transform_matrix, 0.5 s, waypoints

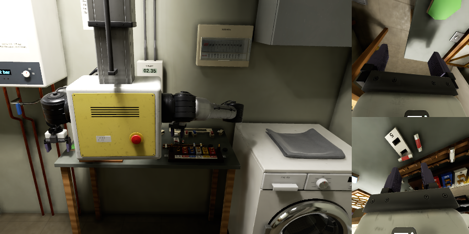R 458 -250 69, -1 -1 -100, -34 -94 1, 48. L 327 394 55, 0 0 -100, 0 -100 0, 94. Base. Camera -829 -147 698, 93 -7 -37, -6 -100 2
right matrix: 0.940 -0.340 -0.006 0.458 -0.340 -0.940 -0.006 -0.250 -0.003 0.008 -1.000 0.069; gripper: 0.048
left matrix: 1.000 -0.001 0.000 0.327 -0.001 -1.000 0.000 0.394 0.000 0.000 -1.000 0.055; gripper: 0.094
base: 0.000 0.000 0.000

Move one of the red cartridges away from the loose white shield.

right matrix: 0.982 -0.188 -0.006 0.473 -0.188 -0.982 -0.007 -0.247 -0.005 0.008 -1.000 0.045
